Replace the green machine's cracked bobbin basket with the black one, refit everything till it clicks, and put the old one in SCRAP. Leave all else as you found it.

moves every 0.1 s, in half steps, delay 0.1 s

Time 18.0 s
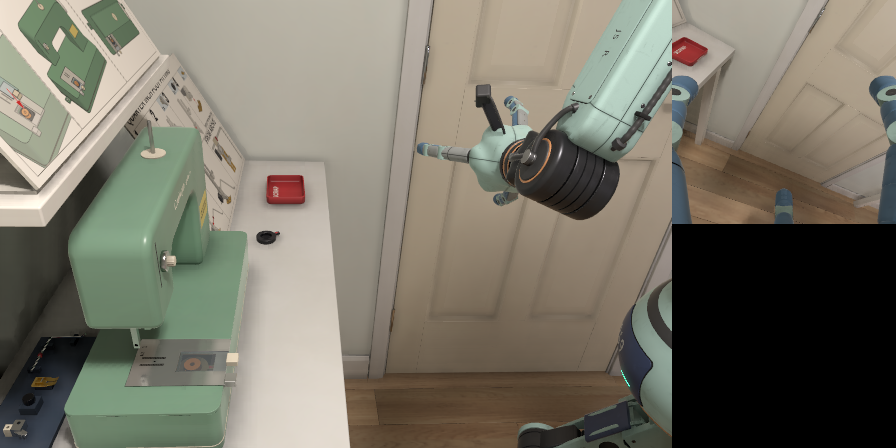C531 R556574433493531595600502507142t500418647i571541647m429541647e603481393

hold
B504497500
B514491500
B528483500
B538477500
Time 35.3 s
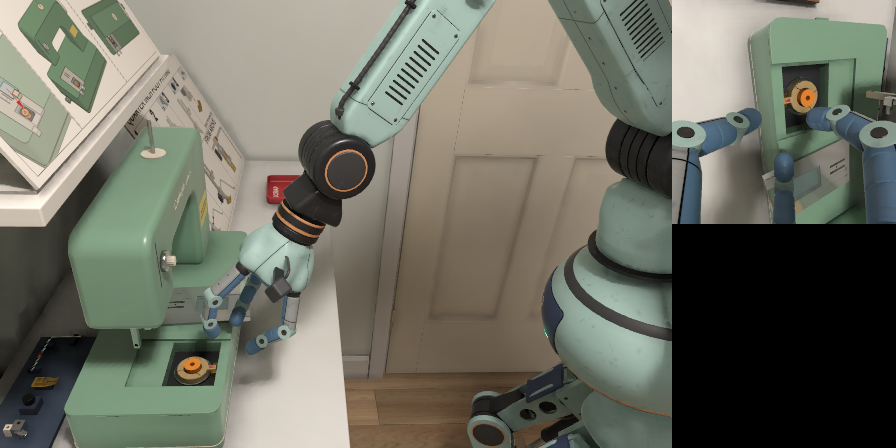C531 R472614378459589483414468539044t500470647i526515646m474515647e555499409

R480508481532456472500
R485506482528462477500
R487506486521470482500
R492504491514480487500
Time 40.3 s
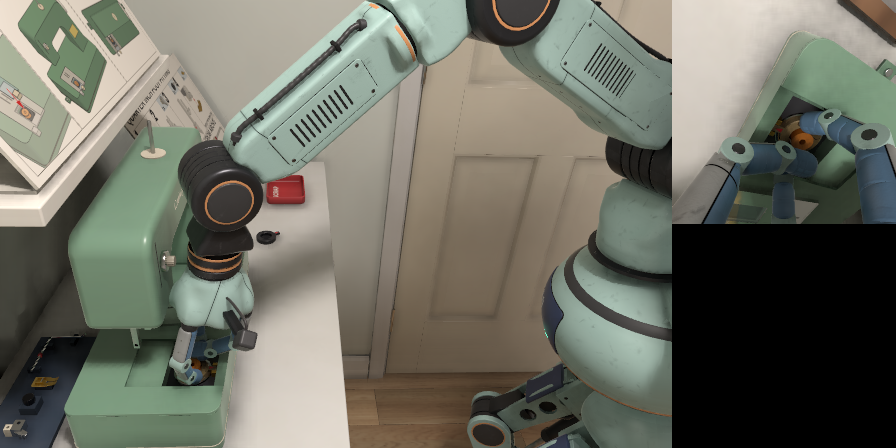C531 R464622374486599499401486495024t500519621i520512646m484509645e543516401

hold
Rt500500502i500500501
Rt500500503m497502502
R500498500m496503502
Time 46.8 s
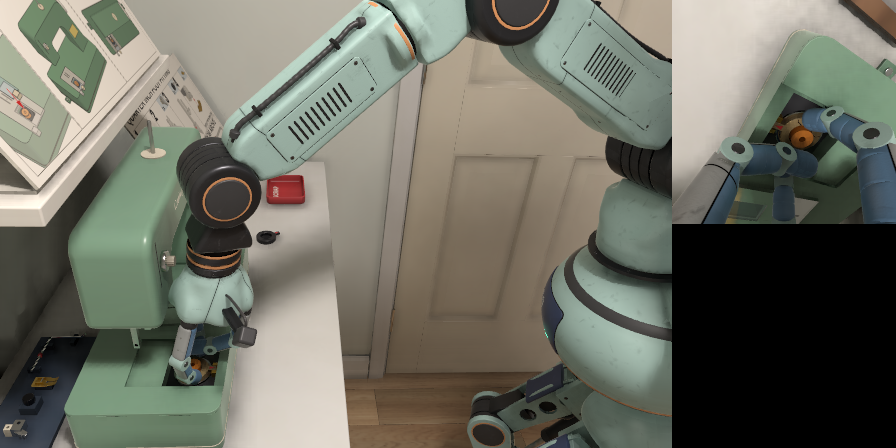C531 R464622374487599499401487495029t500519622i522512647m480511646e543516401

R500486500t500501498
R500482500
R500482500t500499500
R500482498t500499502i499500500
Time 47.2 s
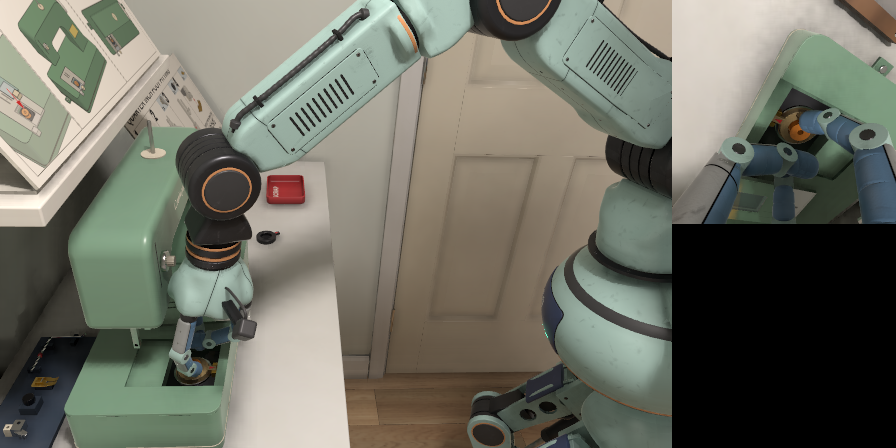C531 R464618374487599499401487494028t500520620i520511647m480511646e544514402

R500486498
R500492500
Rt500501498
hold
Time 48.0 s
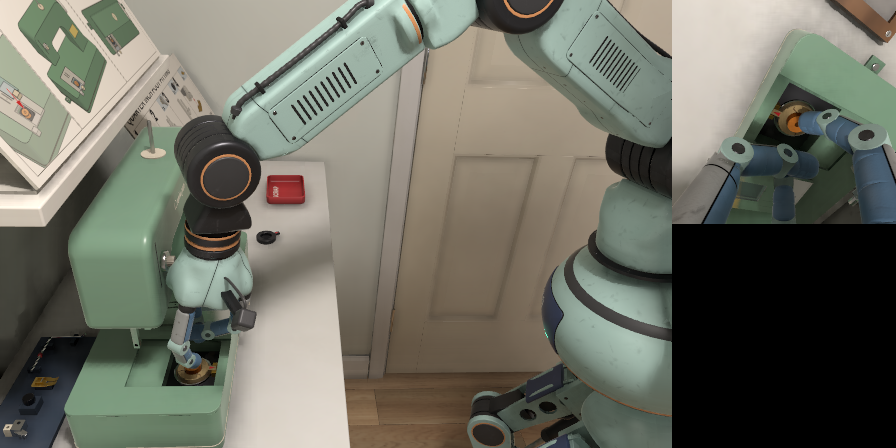C531 R464616374487599499401487494028t500520622i520511647m479512646e544513402

Ri504502499m496503500
Rt500500498i505503500m496502500
hold
Rt500500499
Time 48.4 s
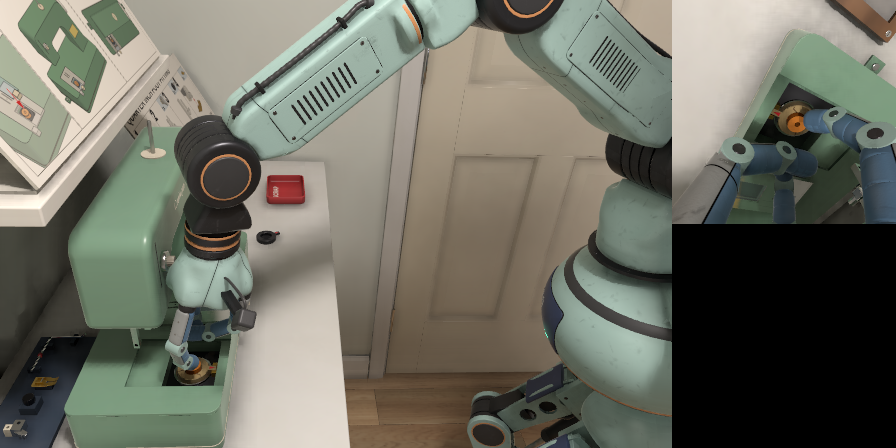C531 R464616374487599499401486494036t500520621i525514646m475515646e544513402

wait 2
Rt500500498
Rt500500499
Rt500500498
Rt500500498
Rt500501498
hold
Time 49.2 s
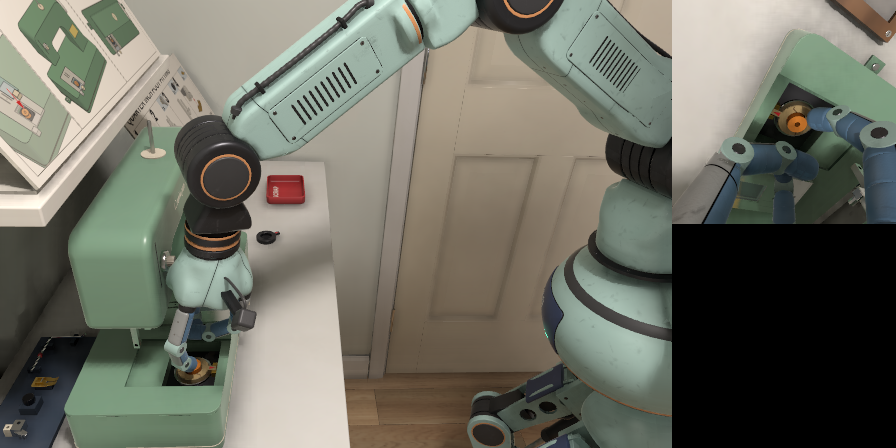C531 R464616374487599499401486494037t500520618i526515646m474515647e544513402

R498504500t500500501
R498510500
R500516500t500500502
R502522500t500500503
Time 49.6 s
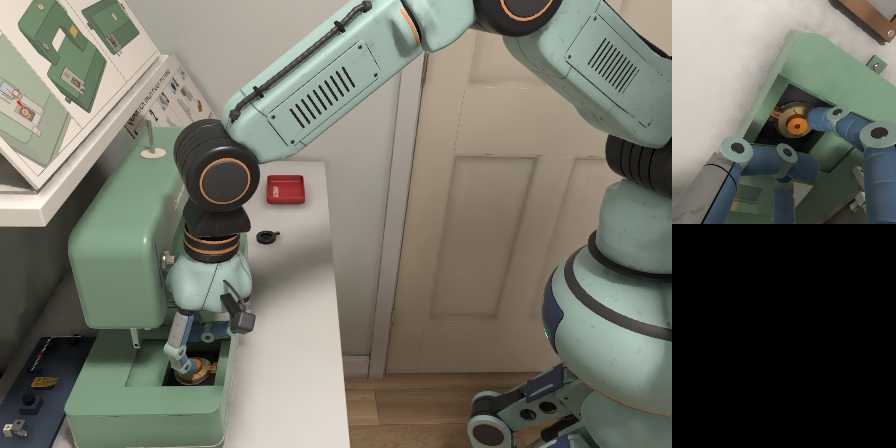C531 R464618374487599499401487495038t500520619i526515646m474515647e544514401

R502522500500500502500t500499503
R500518500
R500514500t500500498
R500508500t500500498
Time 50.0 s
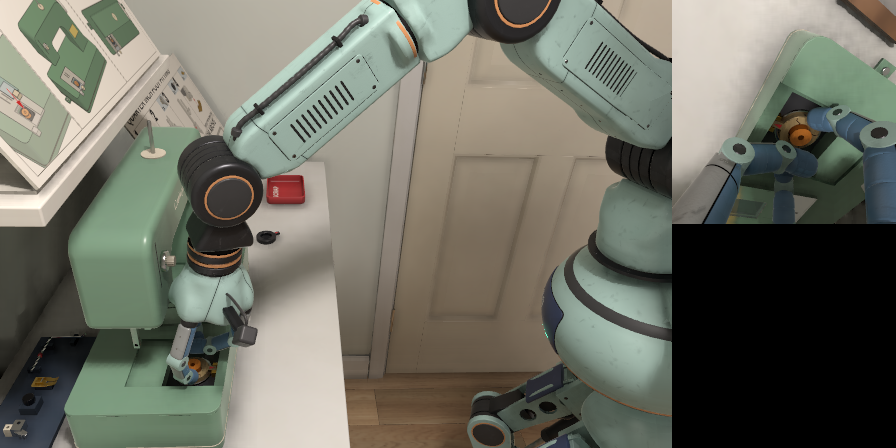C531 R464622374486599499401486494037t500519621i526515646m474515647e543516401

R500502500
Rt500500499
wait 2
Rt500500499i497498501m504498501
hold
Rt500500498i496498500m504498500
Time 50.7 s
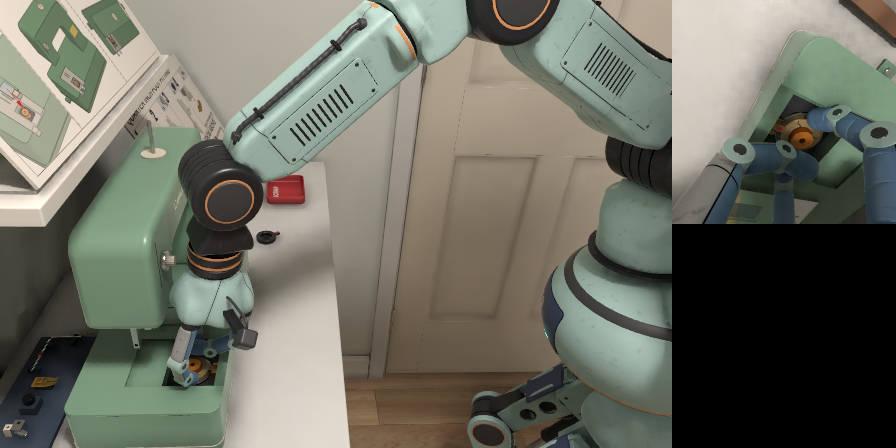C531 R464622374486599499401486494036t500519618i525515647m475514647e543516401

Ri495497499m504497499
Rm503498499
hold
Rt500500501i499499500
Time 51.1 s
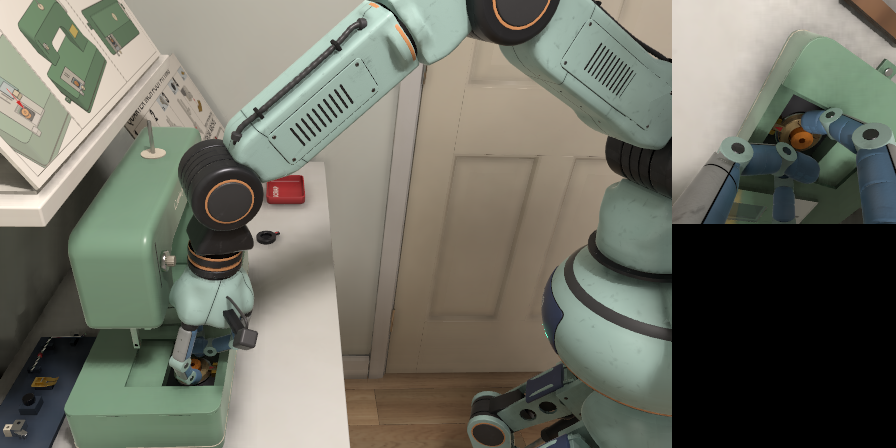C531 R464622374486599499401486494028t500520617i520512646m479512647e543516401

Rt500500502
Rt500500502
Rt500500503
Rt500500503
Rt500499503
Rt500500502
Rt500500499
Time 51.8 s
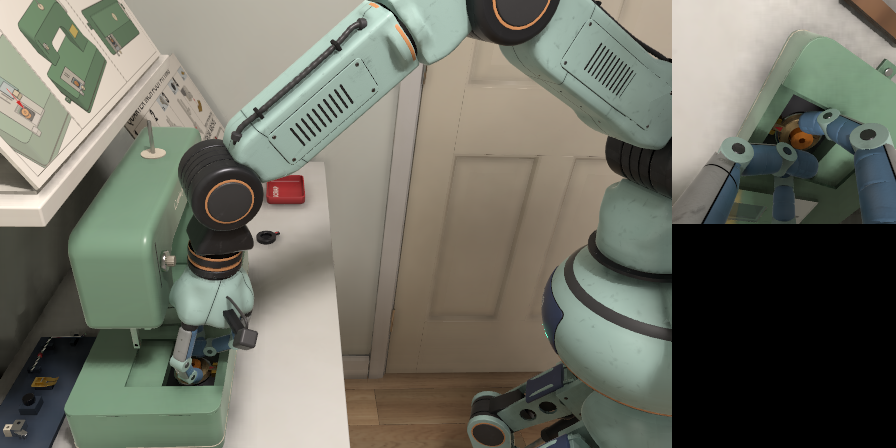C531 R464622374486599499401486494028t500519622i520511646m480512646e543516401

hold
hold
R500498500t500500501
hold
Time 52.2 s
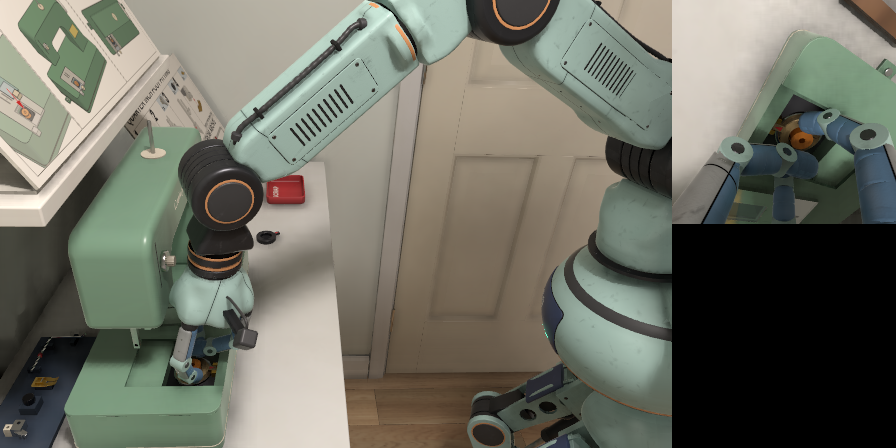C531 R464622374486599499401486494028t500519621i520511646m480512646e543516401

R500496500t500500502
R500494500
R500490500t500500498
R500486500t500500498
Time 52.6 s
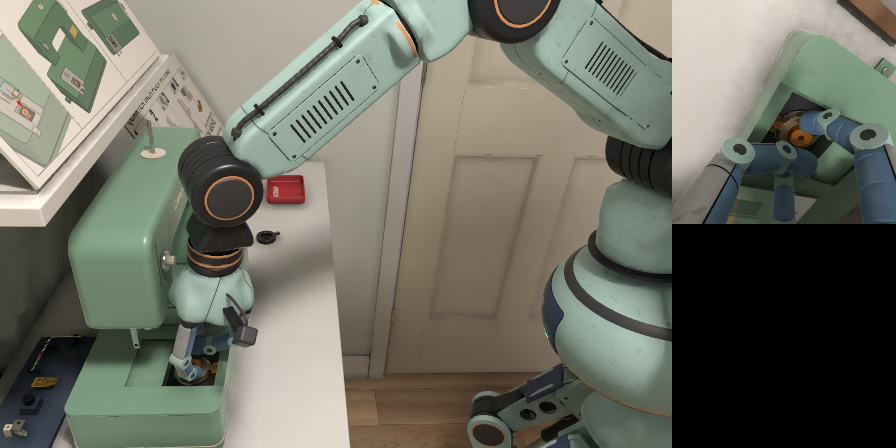C531 R464621374486599499401486495028t500519622i520511646m480512646e543515401

R500482500
R500482500
R500482500t500500501
R500486500t500500502
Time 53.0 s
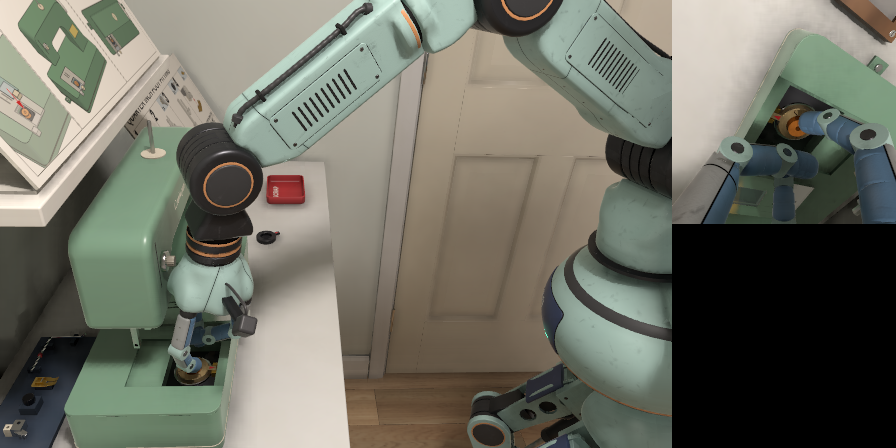C531 R464617374486599499401486494028t500519621i520511646m480512646e544513402

R500492500
Rt500500499
hold
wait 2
Rt500500501i504503500m496503500
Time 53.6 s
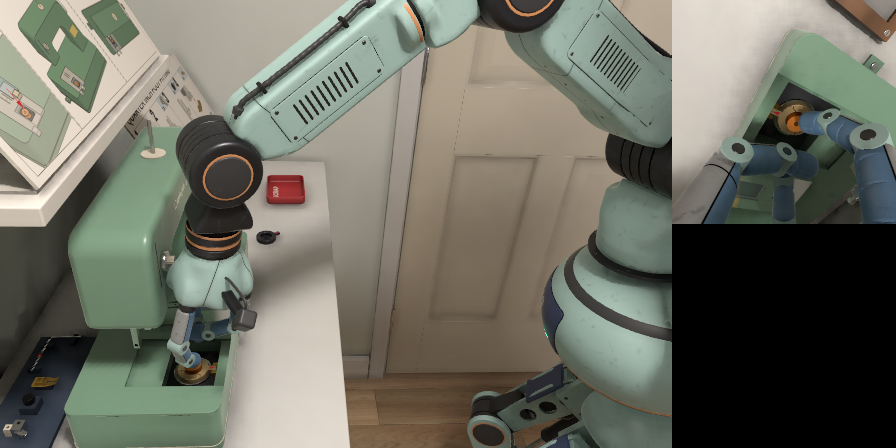C531 R464616374486599499401486494028t500519621i520511646m480512646e545513402

Rt500500502
Ri504503500m495503500
Rt500500499i504502500
hold
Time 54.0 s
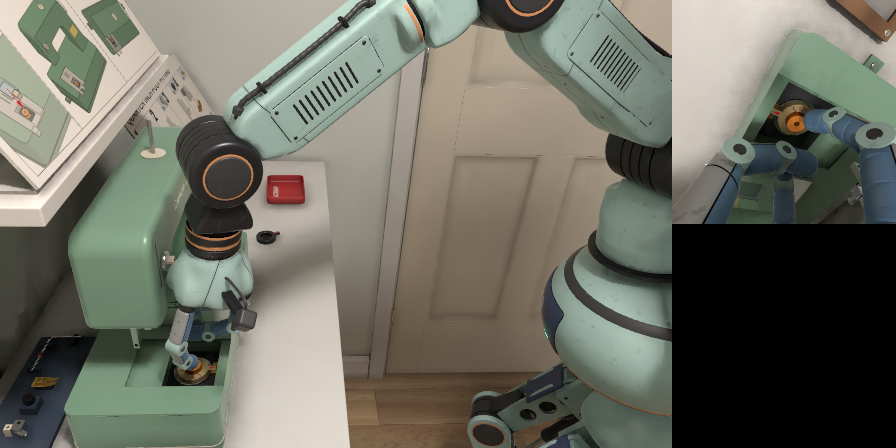C531 R464616374486599499401486494035t500519622i524514646m475515646e545513402

hold
Rt500500499
hold
Rt500500499
Rt500500499
Rt500500498
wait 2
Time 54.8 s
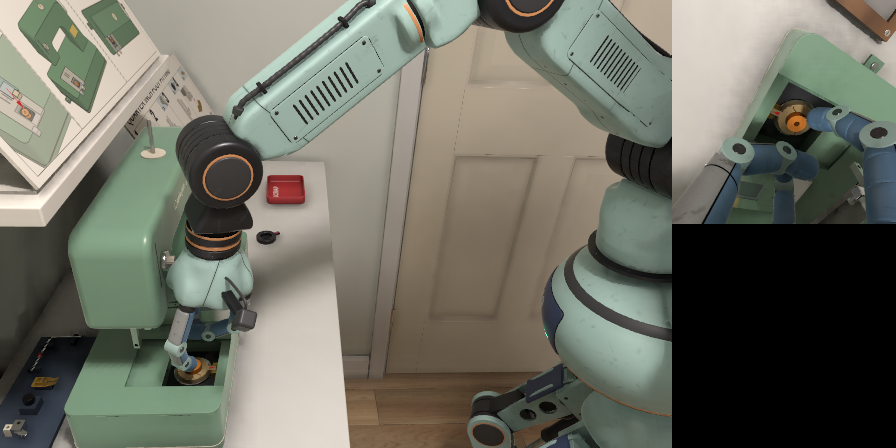C531 R464616374486599499401486494037t500520618i526515646m474515646e545513402

R500502500t500500501
R500506500t500500502
R500512500t500500502
R500518500t500500503
R500520498500500498500
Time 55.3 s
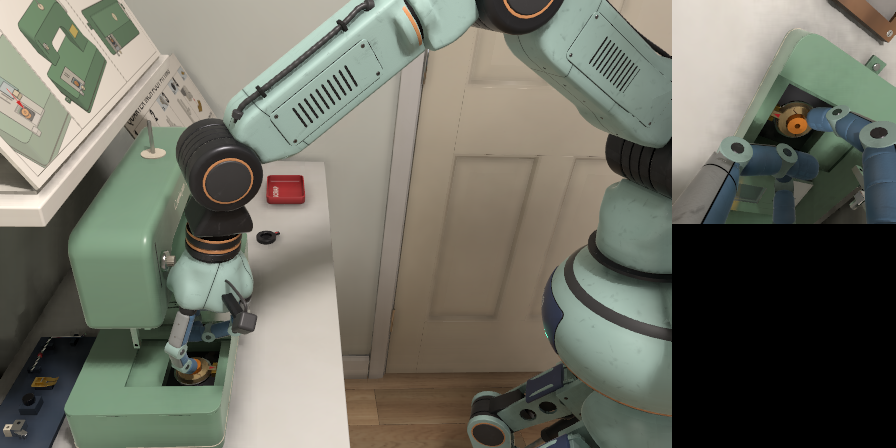C531 R464618374486599499401486494037t500520620i526515646m474515646e544514401

R500518498t500500499
R500516500
R500512500
R500508500t500500498
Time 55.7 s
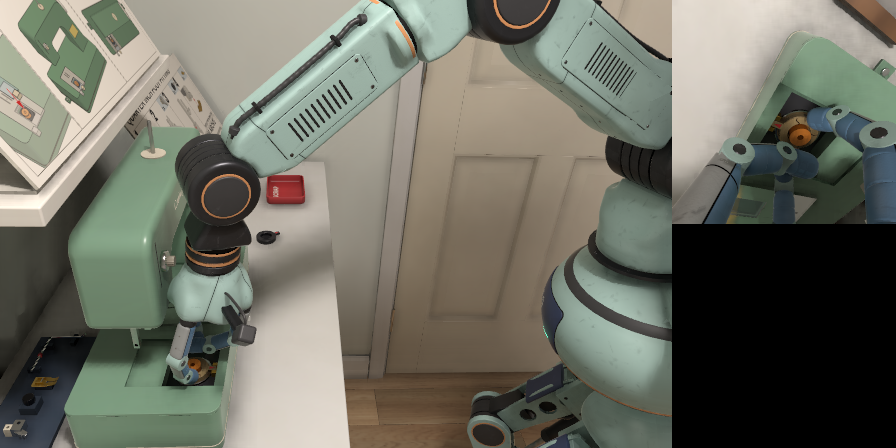C531 R464622374487599499401487495037t500520620i526515646m474515646e543516401

R500504500t500499499
hold
Rt500499499
hold
Rt500501498
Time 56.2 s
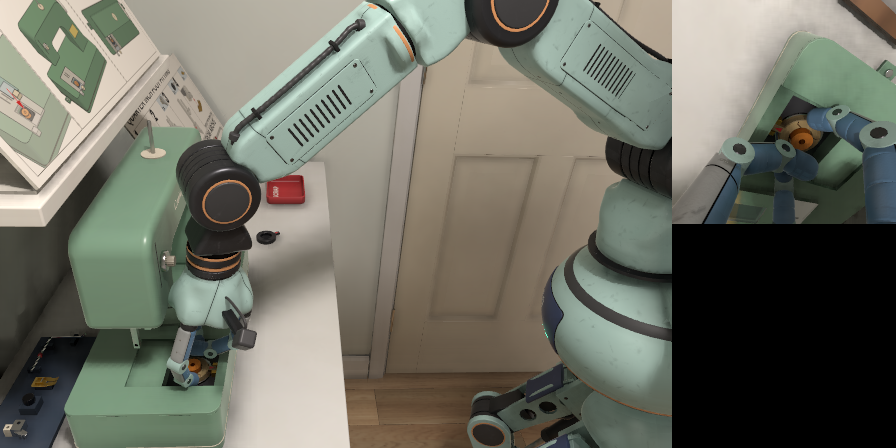C531 R464622374487599499401487495036t500519618i526515646m474515646e543516401

Rt500501498i496498501m504498501
Rt500501498
Rm504497500
Rt500500501i496498499m504498499
Ri497498499m505497498
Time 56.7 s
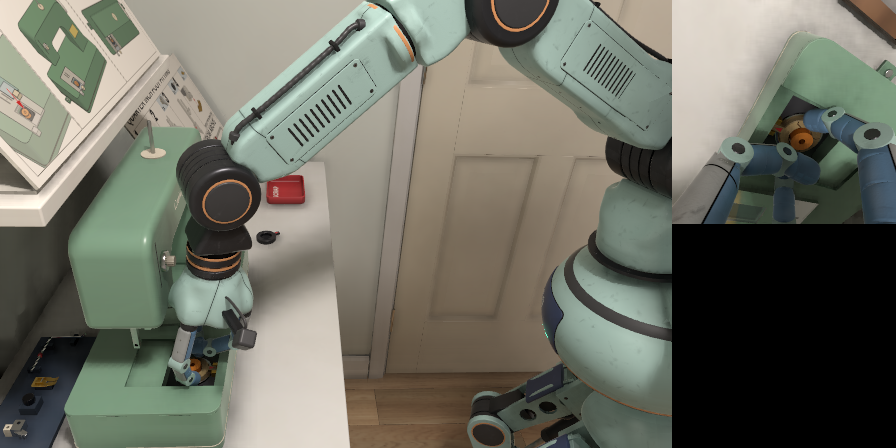C531 R464622374487599499401487495032t500520616i523513647m477513647e543516401

Rt500500502m506497498
Rt500500502m506497498
Rt500500502m502499500
Rt500500503m498501501
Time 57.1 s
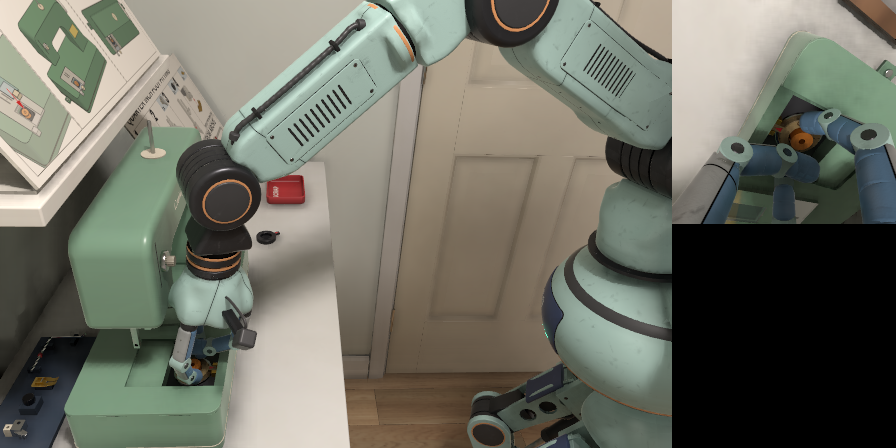C531 R464622374487599499401487495026t500520618i520512646m483510645e543516401

Rt500499503
Rt500499504
Rm497502501
Rt500501499m496502501
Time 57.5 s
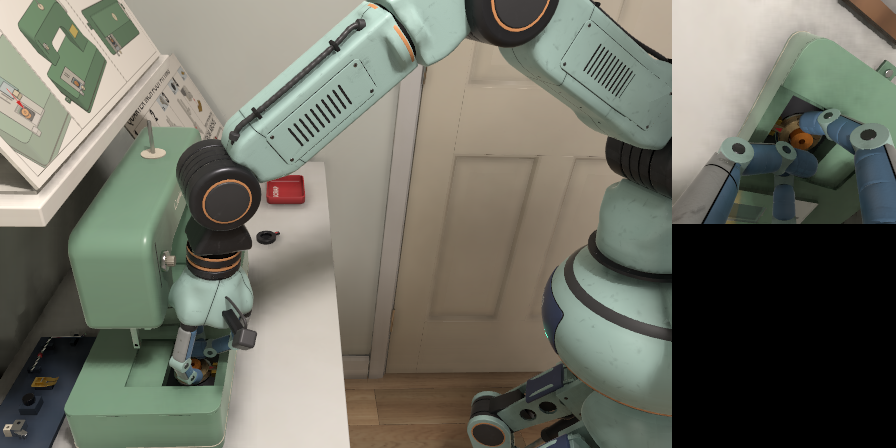C531 R464622374487599499401487494027t500519623i520512646m481511646e543516401

Rt500501498m495503502
hold
hold
R500500500t500499501m500500501
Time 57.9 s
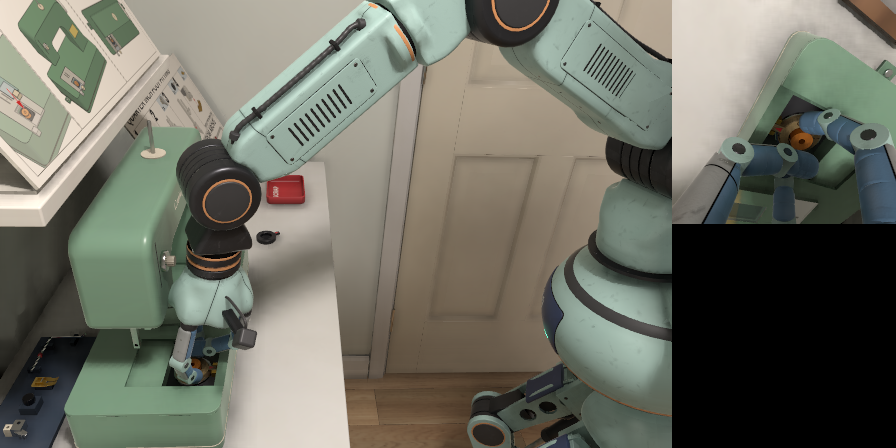C531 R464622374487599499401487494030t500520621i520512646m478513647e543516401

Rt500499502m502498500
R500498500m504497499
R500496500t500500499m505497498
Rm504498498
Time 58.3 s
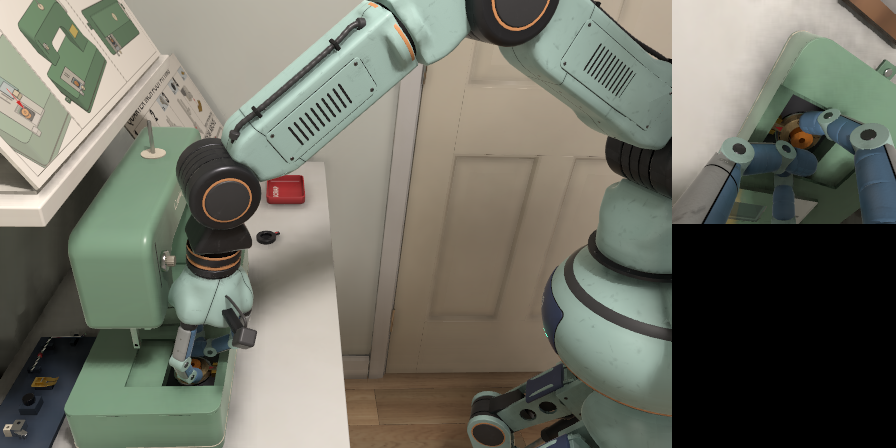C531 R464622374487599499401487495027t500519622i520512646m480511647e543516401

R500498500m501500499
R498496500m499501500
Rt500500501
R500498500t500500502
